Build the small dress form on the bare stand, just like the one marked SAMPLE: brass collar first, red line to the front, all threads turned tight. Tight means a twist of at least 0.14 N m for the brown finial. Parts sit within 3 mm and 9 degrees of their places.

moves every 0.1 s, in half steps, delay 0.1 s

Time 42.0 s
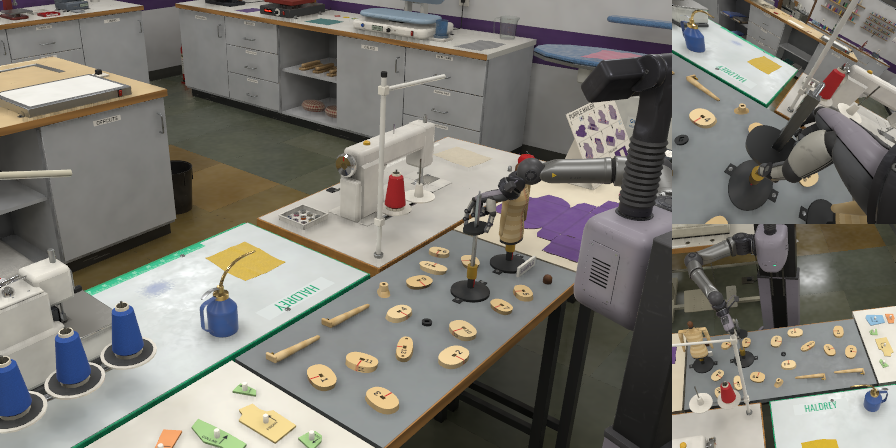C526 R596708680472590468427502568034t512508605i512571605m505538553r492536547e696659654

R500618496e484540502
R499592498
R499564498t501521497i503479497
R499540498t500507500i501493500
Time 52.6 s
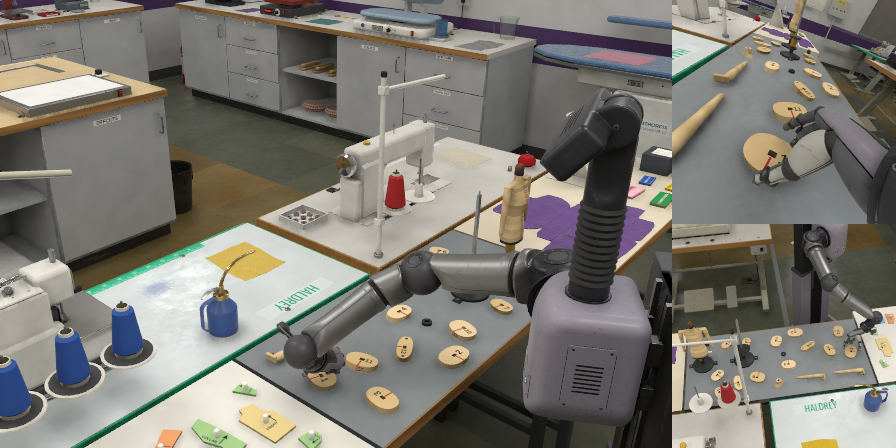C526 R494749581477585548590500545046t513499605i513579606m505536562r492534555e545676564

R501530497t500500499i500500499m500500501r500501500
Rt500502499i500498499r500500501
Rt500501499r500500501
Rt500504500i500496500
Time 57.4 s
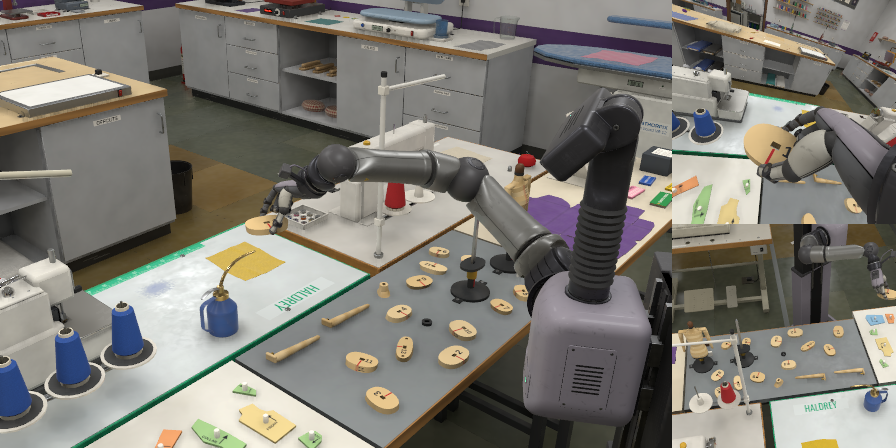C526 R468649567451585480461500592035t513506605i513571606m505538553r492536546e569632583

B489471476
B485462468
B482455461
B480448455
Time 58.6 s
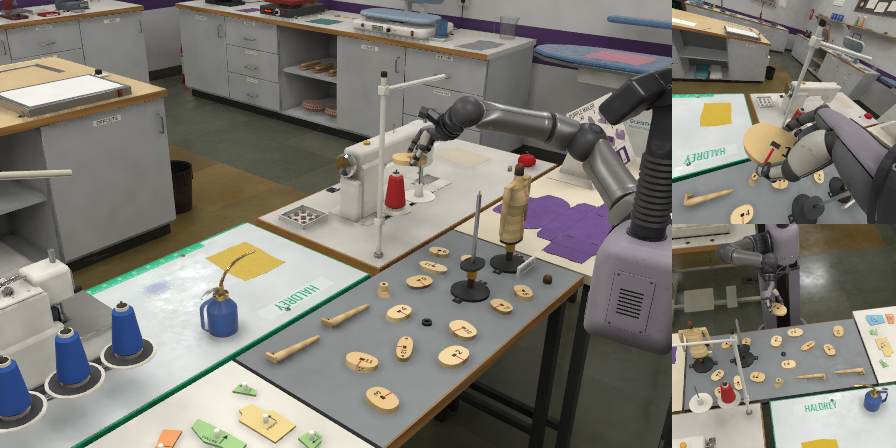C526 R558650668447585500500500600035t514506605i513571606m505538553r492536546e659632644

B483456462
R496498495 B486464468
B490473476
B494483485
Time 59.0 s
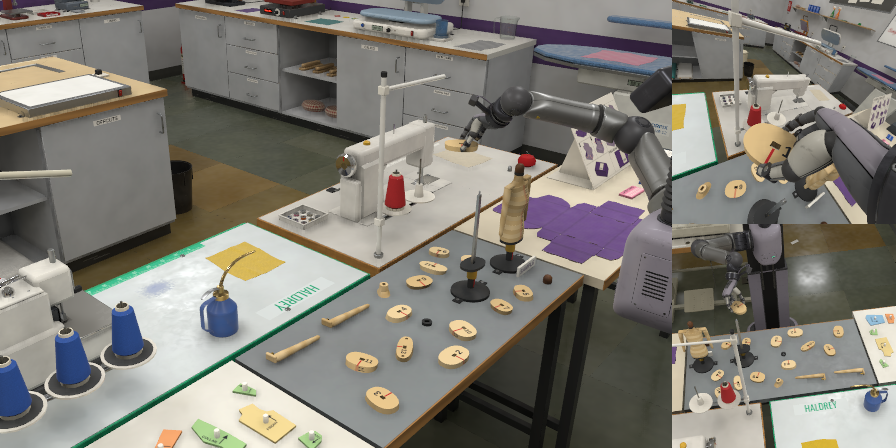C526 R586649686447585505509500600035t513506605i513571606m505538553r492536546e680632652

B497492493
hold
hold
hold
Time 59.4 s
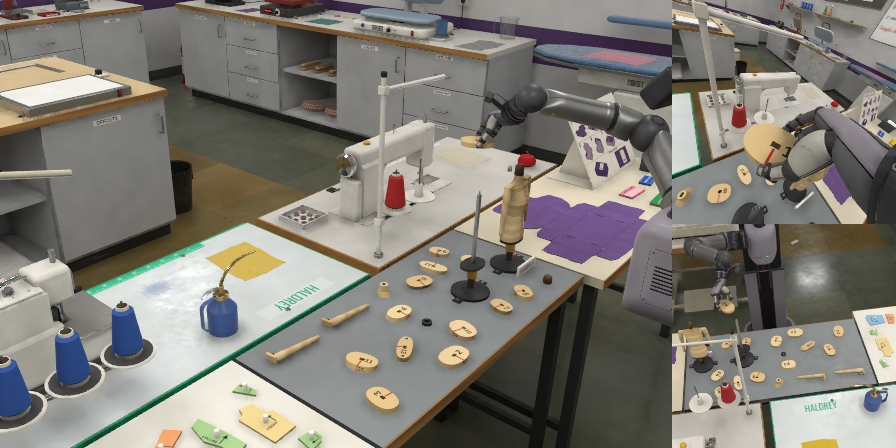C526 R595649691447585507512500599035t513506605i513571606m505538553r492536546e687632654

hold
hold
hold
hold
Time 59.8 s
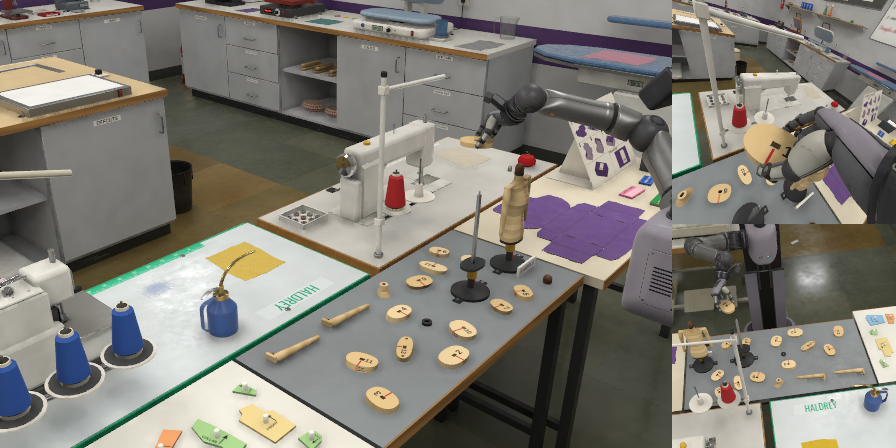C526 R594649691447585507512500599035t513506605i513571606m505538553r492536546e687632654

R500506494500492500500
R501516491500482500500
R503524490499470498500
R502530489501462497500
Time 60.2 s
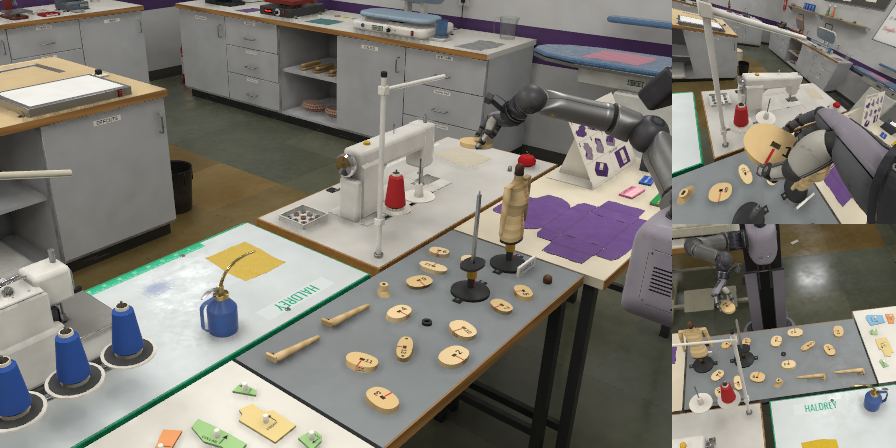C526 R594650691447585505509500600035t513506605i513571606m505538553r492536546e688633654

R501532487501456497500
R501534485501452497500
R501536485500452500500
R502538482500450500500
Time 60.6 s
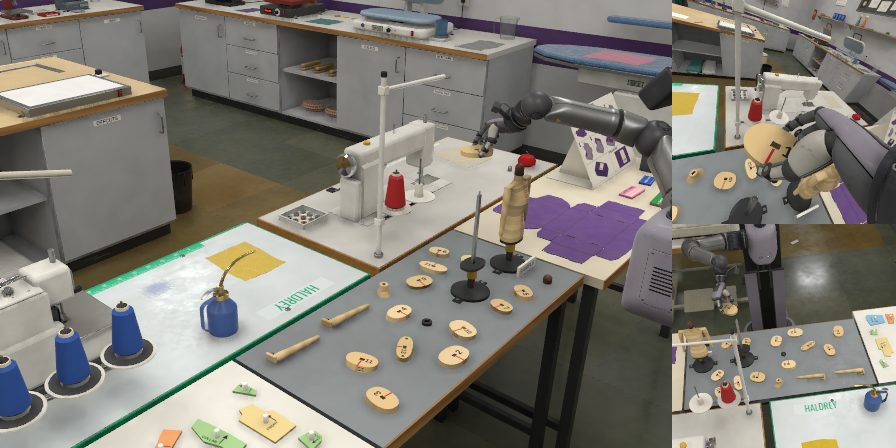C526 R595656689449586493487500599035t513506605i513571606m505538553r492536546e693637656

R502540482500450500500
R502540482500450500500
R502542482501452502500
R504542482501452502500
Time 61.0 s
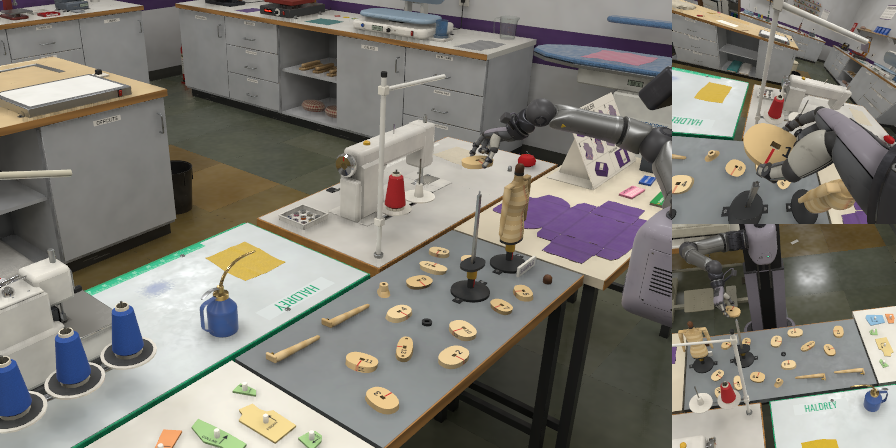C526 R595662686453586480461500592035t513506605i513571606m505538553r492536546e697642657

R503542480501452502500
R503538480499454503500
R503536480498458501500
R502534482498466501500
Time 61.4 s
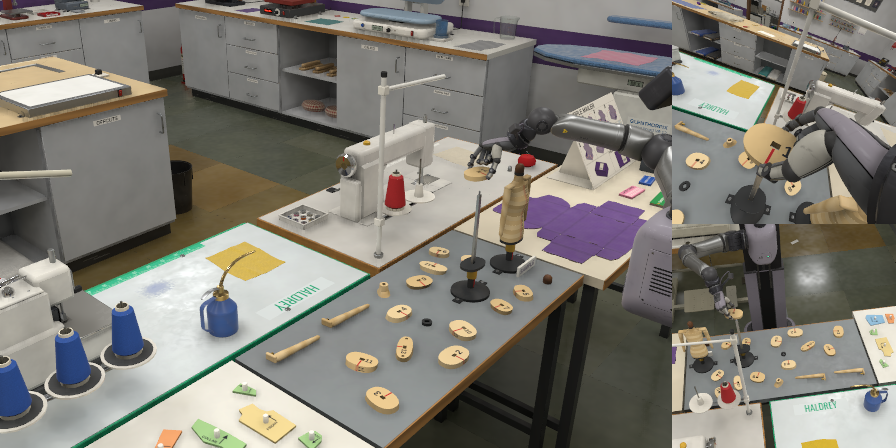C526 R596670682460585467436500577035t513506605i513571606m505538553r492536546e700647658

R501528487500476500500
R501524491501484502500
R502518493500490500500
R500514496
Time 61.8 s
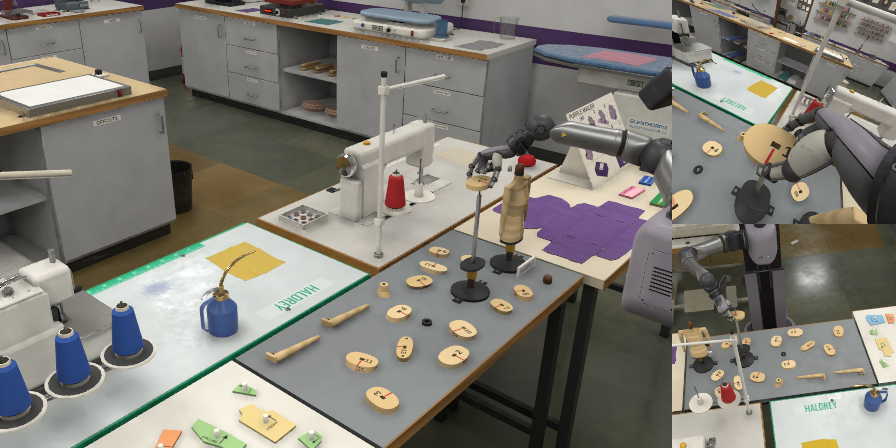C526 R596674681464585461426500568035t513506605i513571606m505538553r492536546e700649658

hold
hold
hold
hold
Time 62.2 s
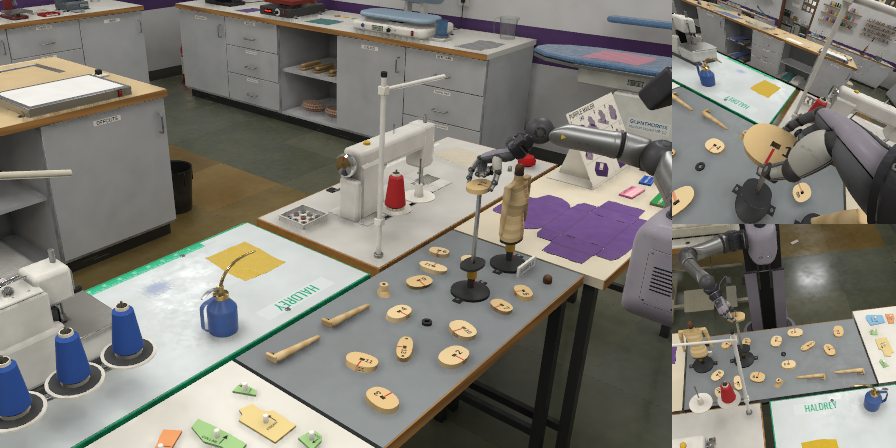C526 R596676680465585461425500566035t513506605i513571606m505538553r492536546e700650658

hold
R501502497499500498500
R502508499500502496500
R502512499
R500514500
R499514498
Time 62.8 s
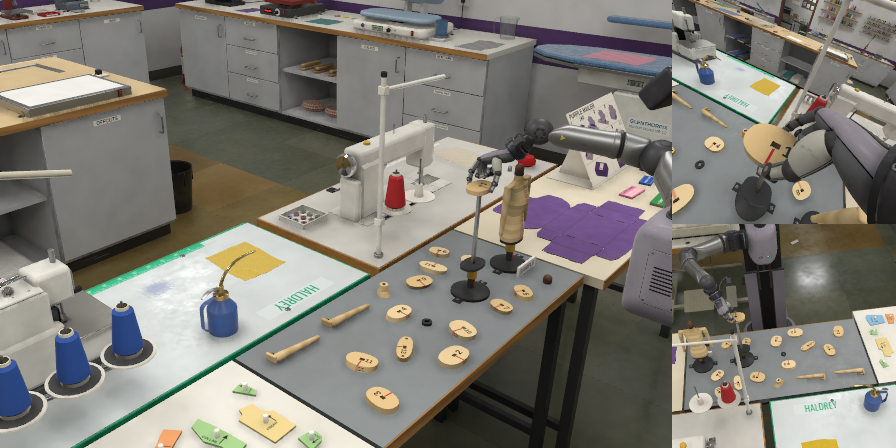C526 R596677681466585461426501567035t513506605i513571606m505538553r492536546e699650658

R499514498
R499512498
R499512498
R501512497
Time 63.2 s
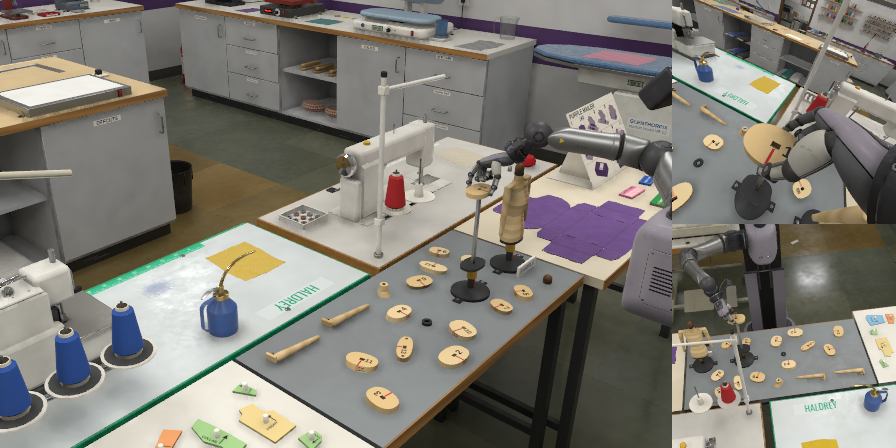C526 R596680681466586461426502567035t513506605i513571606m505538553r492536546e699650658

hold
hold
hold
hold
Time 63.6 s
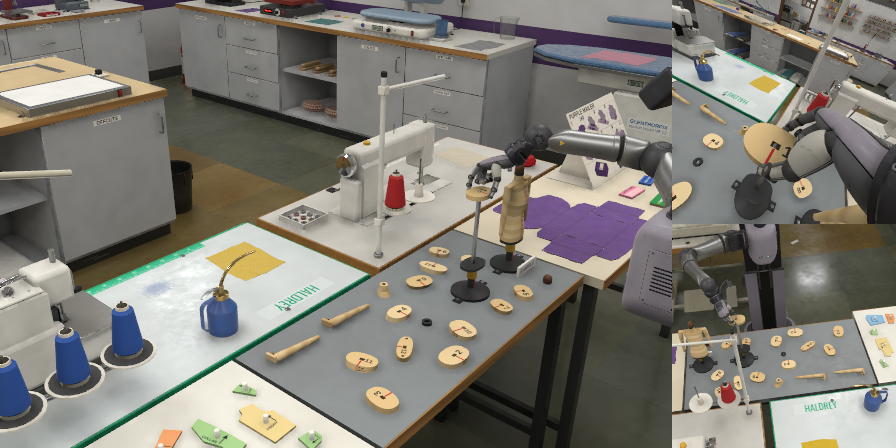C526 R596681681466586461426501567035t513506605i513571606m505538553r492536546e700651658

hold
R499524498
R499550498
R499586498
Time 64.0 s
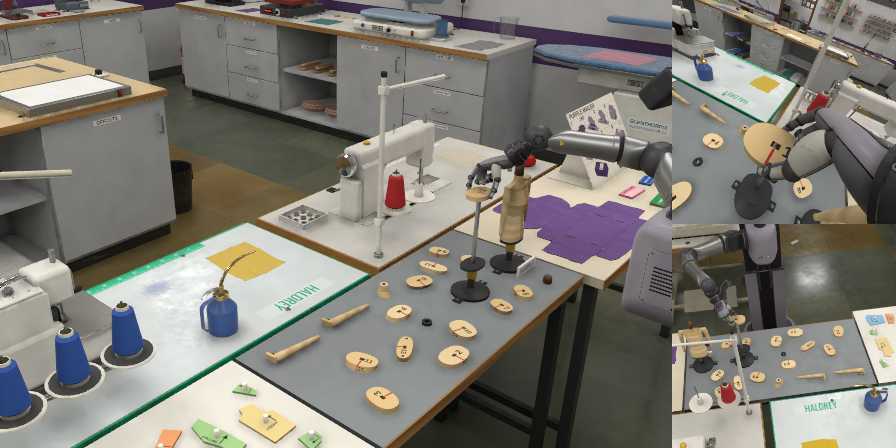C526 R596683681466586461426501567035t513506605i513571606m505538553r492536546e700652659

R499608498
R499624498
R499632498
R499634498
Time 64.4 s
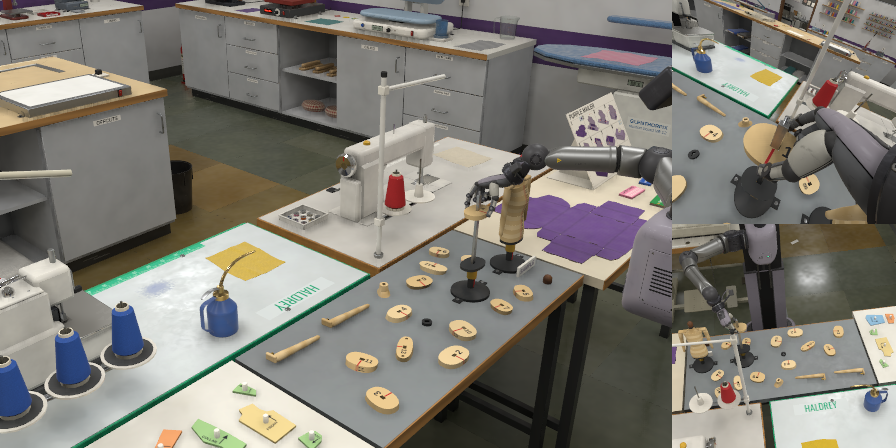C526 R596700681466586461426502567035t513506605i513571606m505538553r492536546e699657659

R499634498
R499626498
R499612498
R499588498
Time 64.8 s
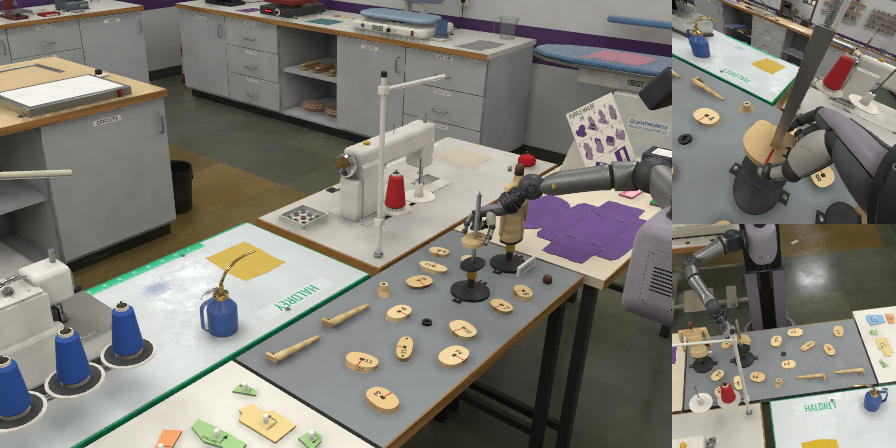C526 R596720681466586461426502567035t513506605i513571606m505538553r492536546e696664659

R499564498t501517498i500483498
R499538498t500506500i500494500
R499520498t500499500i500501500
Rt500498500i501502500
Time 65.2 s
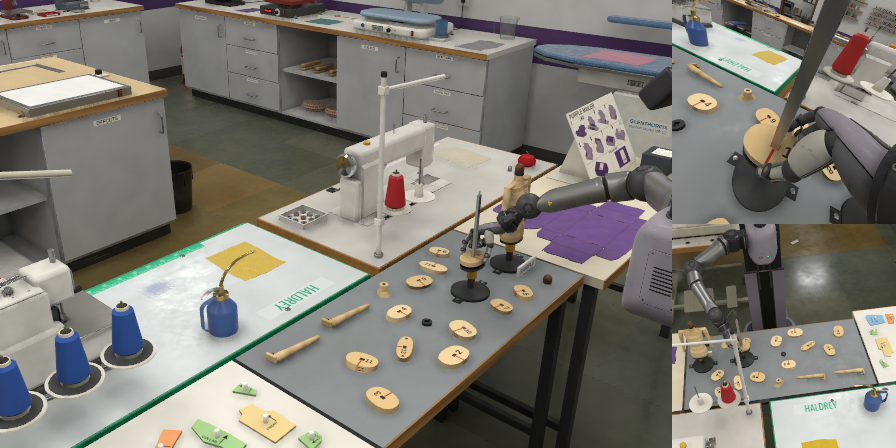C526 R596731681466586461426501567037t513505605i513571606m505538553r492536546e695667659

Rt500498500i501503500
Rt500497500i500504500
Rt500493500i500508500m500499504r500499504
Rt500494500m500499506r500498506
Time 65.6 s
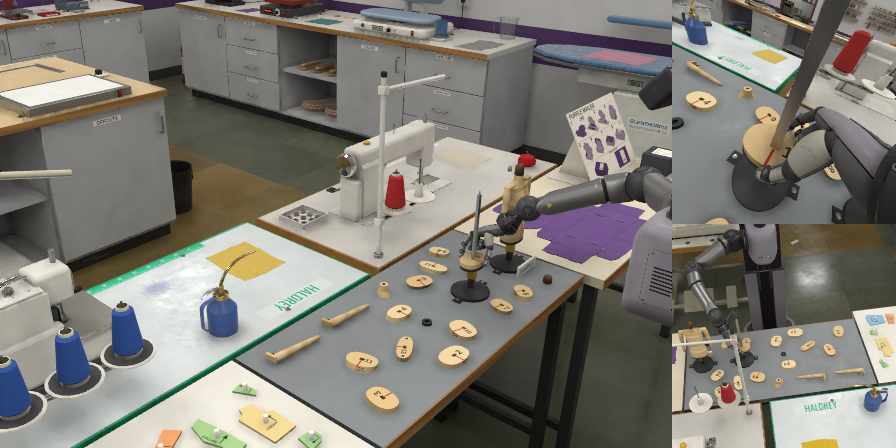C526 R596731681466586461426501567042t513502605i513575606m505537553r492536547e694667659

Rm500499507r500498507
Ri499502500m500500505
Rm500500503r500500503
R502496499t499499500i499502500m500500502
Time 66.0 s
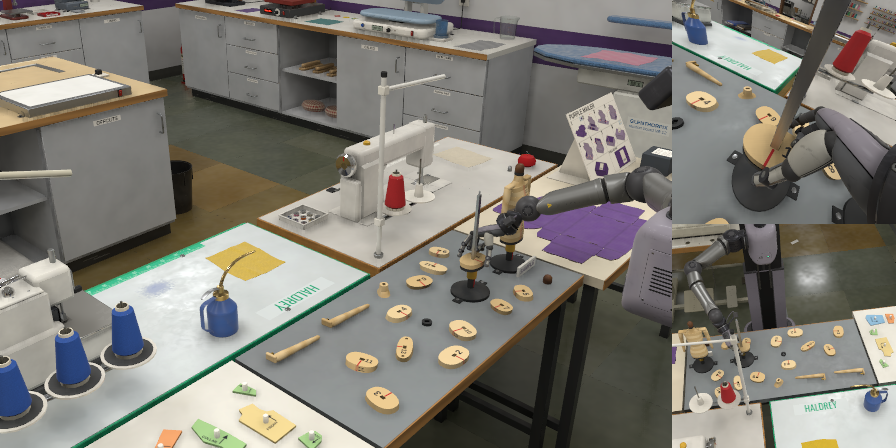C526 R596731681466586461426501567050t513496605i513582606m505536561r492533554e694667659

R511480502
R526462505502504499500i500501500r500500501
R544448498501510497500
R558446485503514497500e574472492
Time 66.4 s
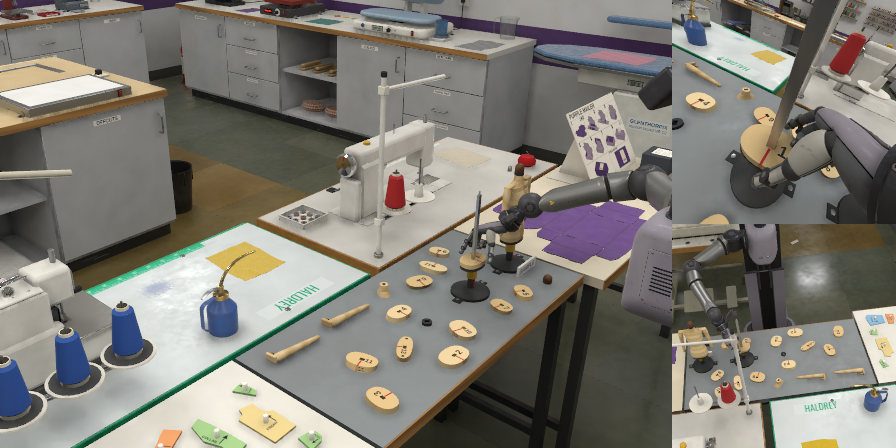C526 R599727681466586462427501568052t512495604i512584605m505536562r492534555e698665659

R562460462503514497500
R559478440502512499500
R540504412502506499500
R519524392
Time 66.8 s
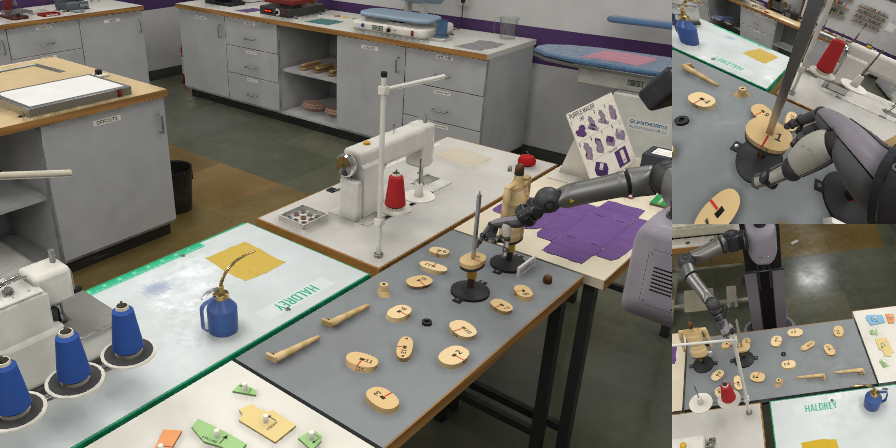C526 R608723676464587465432501573052t512495604i512583606m505536562r492534555e708662657

R492534377502496499500
R467538373500494500500
R447536375501492502500
R433534378499492503500e431540511
